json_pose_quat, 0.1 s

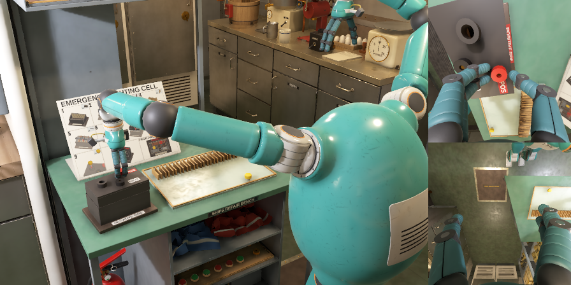R 328 -271 457, 0 0 -100, 0 100 0, 126, tips 0 -75 146, 12 74 147, -12 74 147. L 480 523 138, -1 0 -100, 98 -20 -1, 32, tips 0 25 145, 12 -24 147, -12 -24 146. Base. Camera -717 938 843, 75 -49 -45, -55 -83 -1
{"right": {"position": [0.328, -0.271, 0.457], "rotation": [0.001, 0.000, -1.000, 0.000], "gripper": 0.126, "thumb": [0.000, -0.075, 0.146], "index": [0.012, 0.074, 0.147], "middle": [-0.012, 0.074, 0.147]}, "left": {"position": [0.480, 0.523, 0.138], "rotation": [0.001, -0.775, -0.632, 0.003], "gripper": 0.032, "thumb": [0.000, 0.025, 0.145], "index": [0.012, -0.024, 0.147], "middle": [-0.012, -0.024, 0.146]}, "base": [0.000, 0.000, 0.000]}

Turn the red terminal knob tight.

{"right": {"position": [0.329, -0.271, 0.457]}, "left": {"position": [0.479, 0.524, 0.138], "rotation": [0.004, -0.588, -0.809, 0.001], "gripper": 0.031, "thumb": [0.000, 0.024, 0.145]}}
